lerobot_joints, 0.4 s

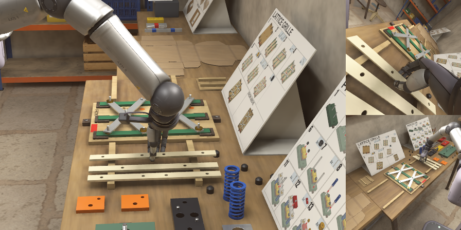R joints 129 45 -18 74 21 -67 -127, 414 -399 34, -10 3 -99, 31 95 0, 17, tips 13 24 104, 18 53 105, 3 54 105, -10 55 102. Torso joints 728. Base. Camera 70 -1491 628, 31 86 -40, 94 -33 1
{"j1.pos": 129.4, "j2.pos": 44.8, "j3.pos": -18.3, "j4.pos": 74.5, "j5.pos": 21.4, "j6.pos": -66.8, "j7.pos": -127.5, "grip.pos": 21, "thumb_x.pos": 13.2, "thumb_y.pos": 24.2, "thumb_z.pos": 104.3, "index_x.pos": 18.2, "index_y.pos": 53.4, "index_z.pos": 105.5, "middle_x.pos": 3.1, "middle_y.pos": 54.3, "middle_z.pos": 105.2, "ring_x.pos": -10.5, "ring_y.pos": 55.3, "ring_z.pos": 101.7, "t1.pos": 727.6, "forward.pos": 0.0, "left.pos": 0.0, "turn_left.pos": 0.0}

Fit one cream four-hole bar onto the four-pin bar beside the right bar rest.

{"j1.pos": 136.3, "j2.pos": 34.8, "j3.pos": -16.9, "j4.pos": 85.2, "j5.pos": 24.0, "j6.pos": -63.0, "j7.pos": -121.8, "grip.pos": 3, "thumb_x.pos": 14.8, "thumb_y.pos": 42.8, "thumb_z.pos": 98.1, "index_x.pos": 17.5, "index_y.pos": 42.6, "index_z.pos": 102.0, "middle_x.pos": 3.4, "middle_y.pos": 48.7, "middle_z.pos": 103.2, "ring_x.pos": -10.4, "ring_y.pos": 53.9, "ring_z.pos": 101.3, "t1.pos": 727.5, "forward.pos": 0.0, "left.pos": 0.1, "turn_left.pos": 0.0}
